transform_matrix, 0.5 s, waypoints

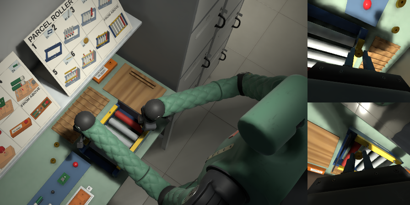R 524 4 126, 17 10 -98, -77 63 -7, 23. L 687 218 99, 6 1 -100, 96 26 7, 24. Base. Camera 129 505 1742, 25 -35 -90, -75 -66 5
right matrix: -0.613 -0.771 0.173 0.524 -0.767 0.633 0.102 0.004 -0.188 -0.070 -0.980 0.126; gripper: 0.023
left matrix: -0.259 0.964 0.065 0.687 0.966 0.258 0.015 0.218 -0.002 0.067 -0.998 0.099; gripper: 0.024
base: 0.000 0.000 0.000

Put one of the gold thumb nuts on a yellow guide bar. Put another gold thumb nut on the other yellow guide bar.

right matrix: -0.489 -0.870 0.071 0.518 -0.869 0.492 0.047 0.046 -0.075 -0.039 -0.996 0.105; gripper: 0.014
left matrix: -0.259 0.964 0.065 0.686 0.966 0.259 0.015 0.218 -0.003 0.067 -0.998 0.099; gripper: 0.014
